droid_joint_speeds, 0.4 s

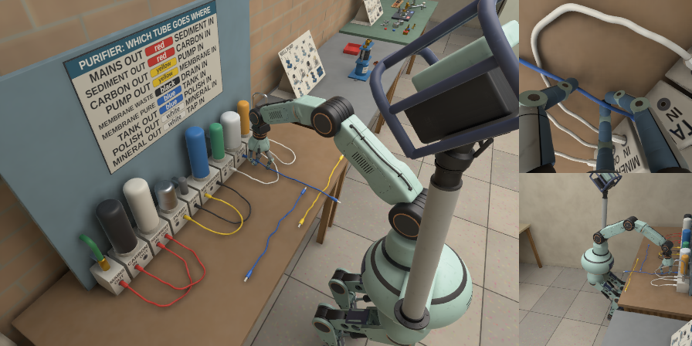R joints 15 46 65 5 55 -18, 606 -167 833, 7 0 -100, 100 1 7, 29, tips 0 -53 147, 7 4 146, -7 3 146. Torso joints 204. Base. Camera 48 754 1766, 37 -63 -68, -86 -51 0

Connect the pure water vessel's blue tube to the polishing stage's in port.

[0.00, -0.07, 0.08, -0.01, 0.05, 0.08, 0.81, 0.000, 0.000, 0.000, 0.000, 0.000, 0.000, 0.000, 0.000, 0.000, 0.000, 0.000, 0.000, 0.000]
